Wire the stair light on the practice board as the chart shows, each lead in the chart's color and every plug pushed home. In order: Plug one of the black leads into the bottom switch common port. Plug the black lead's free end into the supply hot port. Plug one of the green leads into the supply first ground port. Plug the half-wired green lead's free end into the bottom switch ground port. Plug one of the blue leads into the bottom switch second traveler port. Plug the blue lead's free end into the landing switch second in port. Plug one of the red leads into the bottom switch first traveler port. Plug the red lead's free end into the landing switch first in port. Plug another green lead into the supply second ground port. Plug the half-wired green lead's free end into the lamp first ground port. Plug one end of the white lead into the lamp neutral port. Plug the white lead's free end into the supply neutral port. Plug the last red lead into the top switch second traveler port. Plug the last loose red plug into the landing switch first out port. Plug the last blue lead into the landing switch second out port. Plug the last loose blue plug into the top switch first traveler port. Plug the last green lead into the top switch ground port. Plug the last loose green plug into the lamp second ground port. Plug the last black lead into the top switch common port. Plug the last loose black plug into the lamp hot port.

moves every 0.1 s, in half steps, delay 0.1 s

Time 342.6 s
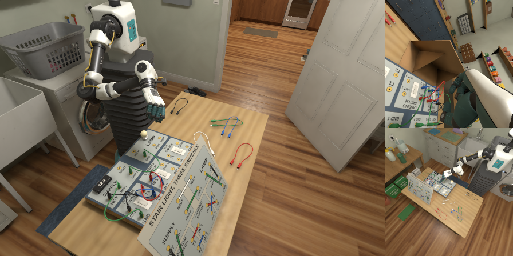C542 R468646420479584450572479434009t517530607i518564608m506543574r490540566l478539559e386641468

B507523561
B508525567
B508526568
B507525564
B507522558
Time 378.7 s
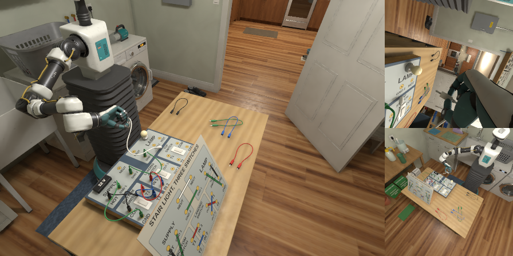C542 R437659428590544503497500600001t519535606i518557608m507545563r490544555l478542551e331643441

R495564494499518504500t501510494i502491495
R499556494499516504500t501512493i502489494
R502550494501514503500t501508496i501493496
R505542493499510502500
R506536495500508500500
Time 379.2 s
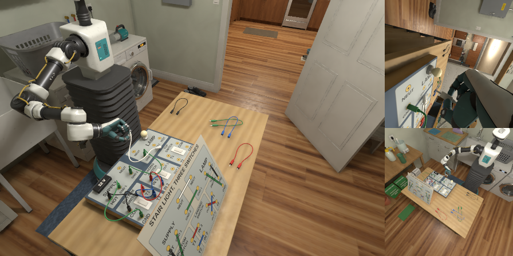C542 R436675425588547490512500599001t519535606i518557608m507545563r490544555l478542551e324644443

R507528497500508500500
R507520497
R506512499
R506506499500502500500
R504502501
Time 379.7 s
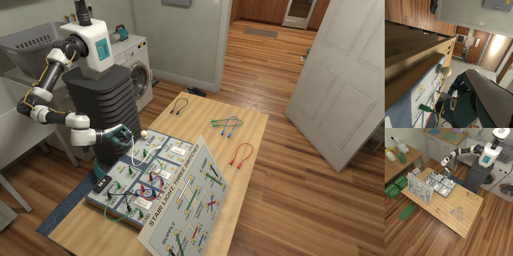C542 R438682423587547486516500599001t519535606i518557608m507545563r490544555l478542551e326651446

hold
hold
hold
hold
hold
